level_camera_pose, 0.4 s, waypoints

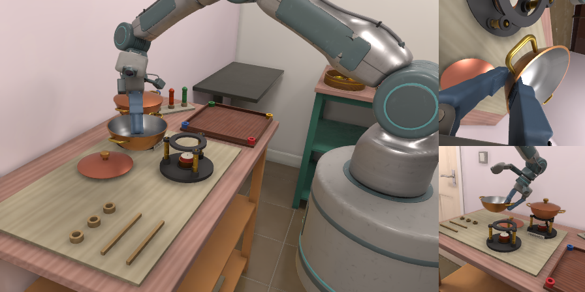R -187 411 860, 13 84 -52, 22 -54 -81, 9. Camera 550, 4 46 89, 100 -8 0
R453603465513584448522446419009

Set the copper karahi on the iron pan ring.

R471599477523584452536446424000
